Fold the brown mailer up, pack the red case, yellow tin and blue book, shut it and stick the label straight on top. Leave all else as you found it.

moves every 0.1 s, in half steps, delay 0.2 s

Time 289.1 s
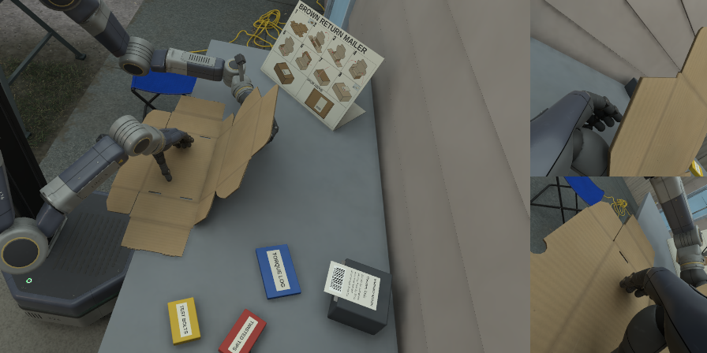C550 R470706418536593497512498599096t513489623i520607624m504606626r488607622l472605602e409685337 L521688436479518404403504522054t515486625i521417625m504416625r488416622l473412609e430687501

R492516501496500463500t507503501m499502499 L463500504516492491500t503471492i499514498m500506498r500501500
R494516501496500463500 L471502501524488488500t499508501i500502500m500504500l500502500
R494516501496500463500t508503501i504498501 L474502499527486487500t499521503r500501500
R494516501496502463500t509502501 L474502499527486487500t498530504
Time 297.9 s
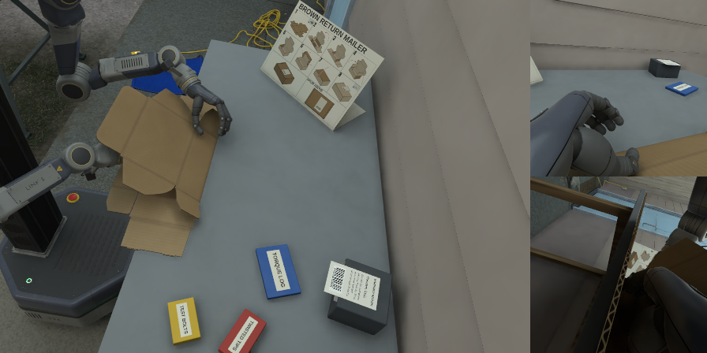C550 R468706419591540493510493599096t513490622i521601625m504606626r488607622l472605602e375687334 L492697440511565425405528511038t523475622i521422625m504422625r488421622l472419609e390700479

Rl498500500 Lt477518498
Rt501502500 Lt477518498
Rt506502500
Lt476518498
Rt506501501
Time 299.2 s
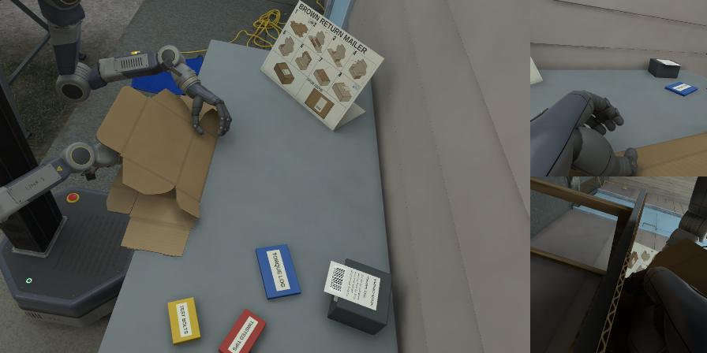C550 R468706419591540493510493599096t513490622i521601625m504606626r488607622l472604603e375687334 L492697440511565425405528511038t522475621i521422625m504422625r488421622l472419609e390700479

hold
L499520496
Rt501502500l498503498 L499508496
Rt505501500l498503498 L500494498499502496500
Rt506501500l498503498 L504484503497502495500
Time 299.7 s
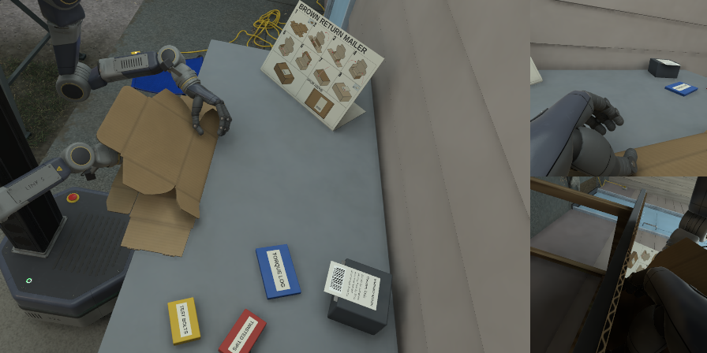C550 R468706419591540493511493599096t513491623i521601625m504606626r488607622l472605602e375687334 L492696440511565425405528511038t520475622i521422625m504422625r488421622l472419609e390700479

Rl500498501 L511480504488506498500
Rl501499501 L522482502477508504500t492511498
Rt504501500l501500501 L534486502474506512500e544494561
Rt506501501l501499501 L543490500477506516500t500503500e553488568
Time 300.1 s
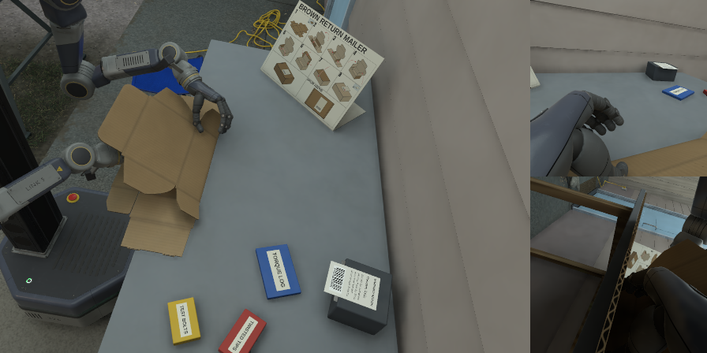C550 R468706419591540493510493599096t513491622i521601625m504606626r488607622l470607600e375687333 L493693439509563423405528512049t502486620i521422625m504422625r488421622l472419609e393700483

Rt504501500 L547494498481504517500t502500501e557482559
Rt501502500l501498501 L548498494483504517500t505499501
Rt505502500i505491502 L550504495483502517500t507498501
Rt504502501 L552510495483500515500t509497502
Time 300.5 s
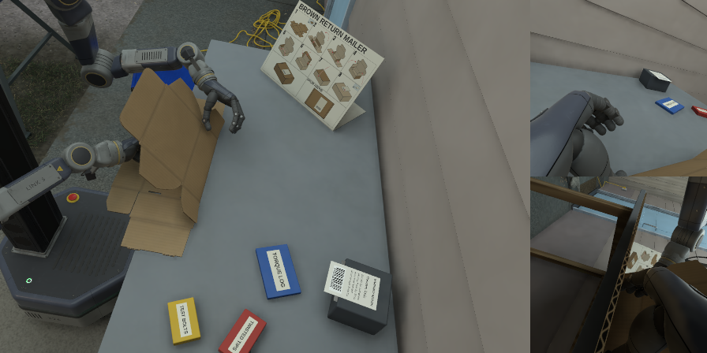C550 R468706420591540493510493599096t513490622i521600625m504606626r488607622l472604602e375687333 L501690439499550413403520513055t500492620i521422625m504422625r488421622l472419609e404697497

Rt506501501 L545514496488500512500t511496503
L535516496491500506500t508495503
L521512498t505496502
Rt504501500 L506506499498498502500
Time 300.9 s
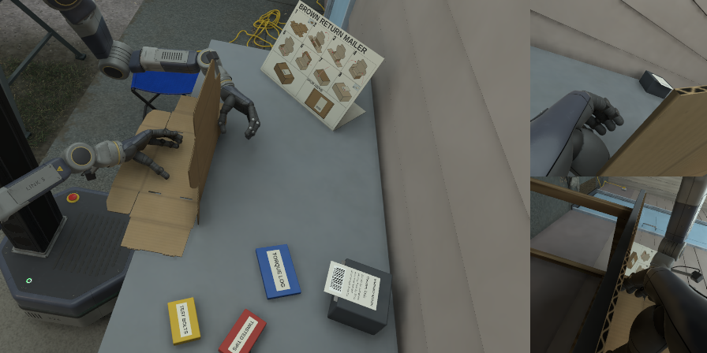C550 R468706420591540494510493599096t513490622i521600626m504606626r488607622l473602603e375687333 L512691437492539408401509513052t510489622i521422625m504422625r488421622l472419609e416693502

Rt506501501
Rt504501500
hold
Rt506501500 L500500498
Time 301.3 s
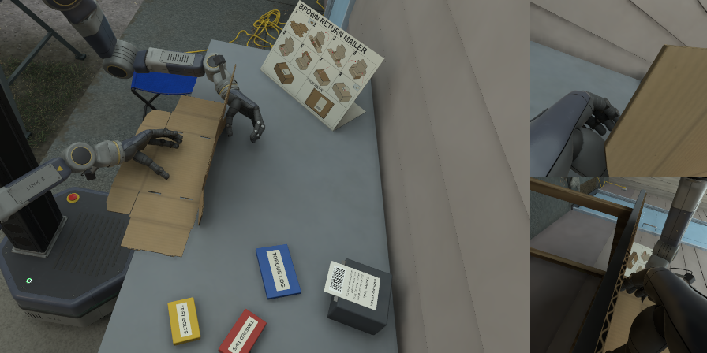C550 R468706420591540493510493599096t513490622i521600626m504606626r488607622l473602603e375687333 L514693437491536407401508512048t514485624i521422625m504422625r488421622l472419609e418693502

Rt505501501
Rt504502501
Rt505501501
Rt503502500
Rt505502500
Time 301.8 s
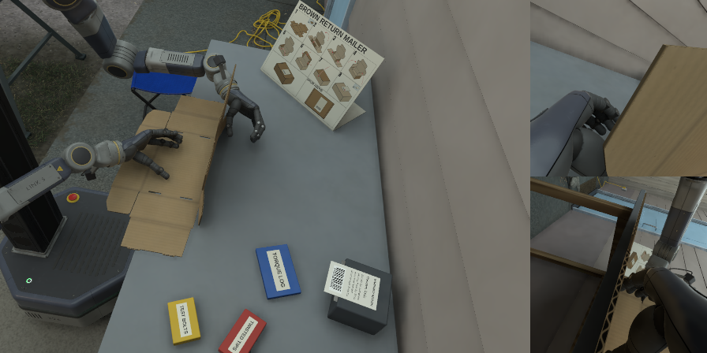C550 R468706420591540493510493599096t513490623i521600626m504606626r488607622l473603603e375687333 L515693437492536407401508512048t514485624i521422625m504422625r488421622l472419609e418692502

hold
Rt504502501
Rt506501501
Ri504491502
Rt504501501
Rt506501500
Rt505501500i504490502
Rt506501500
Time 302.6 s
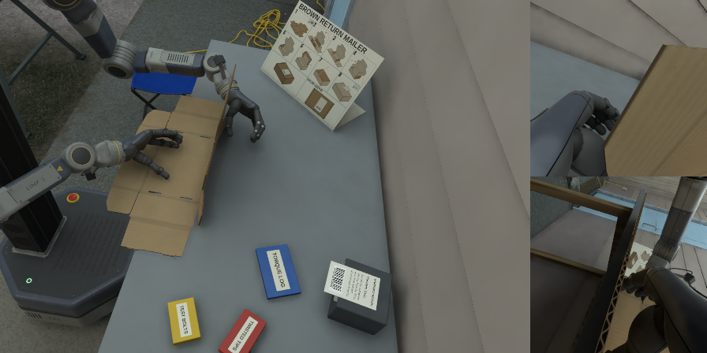C550 R468706420591540493510493599096t513490623i521600626m504606626r488607622l473603603e375687333 L514693437492536407401508512048t514485624i521422625m504422625r488421622l472419609e418692502

Rt501502500
Rt506502500
Rt505502500
Rt502502501
Rt506501501
Rt505501501i505490502
Rt506501501
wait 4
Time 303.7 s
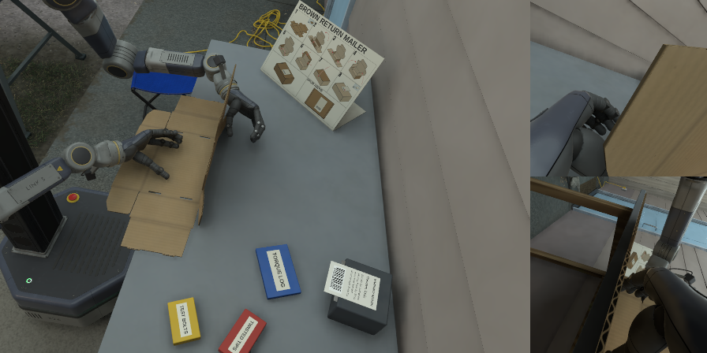C550 R468706420591540493510493599096t513490623i521599626m504606626r488607622l472603603e375687333 L514693437492536407401508512048t514485624i521422625m504422625r488421622l472419609e418692502

Rt501502500
Rt505502500
hold
hold
Rt506501501
hold
hold
Rt501502500
Rt505501500
Rt504502500
Rt506501500
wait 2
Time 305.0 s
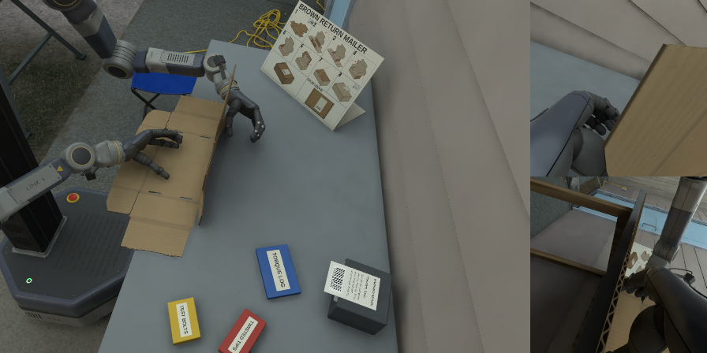C550 R468706420591540494510493599096t513490622i521599626m504606626r488607622l472603603e375687333 L515693437492536407401508512048t514485624i521422625m504422625r488421622l472419609e418693502

Rt505501501i506491502
Rt504501501 L496498499
Rt506501501 L483492503503500496500
Rt504501500 L471486505507498495500
Rt506501500 L461484503509498494500
Rt503502501 L457486502512500490500
